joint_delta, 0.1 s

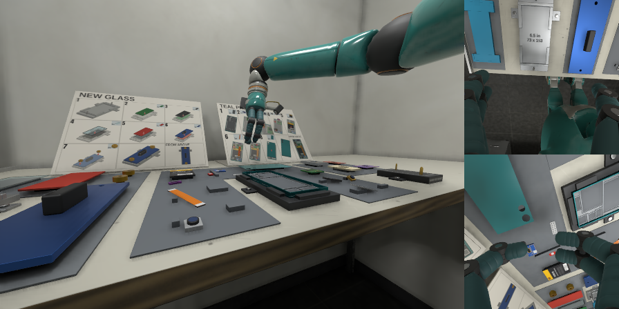R joints 117 69 -73 73 -68 97 53, 586 -246 87, -10 22 -97, -93 31 17, 31, tips 0 -25 129, 12 23 130, -12 23 130. L joints 139 86 -67 119 -53 107 -18, 367 217 214, 0 0 -100, 0 -100 0, 126, tips 0 75 145, 12 -74 147, -12 -74 147. Torso joints 365. Base. Camera 178 -33 90, 93 -36 -8, -36 -93 0

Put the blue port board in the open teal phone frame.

R551435438477472483479499t500500500i500499500m500499500 L497501499502499497499500 T502 B500500500
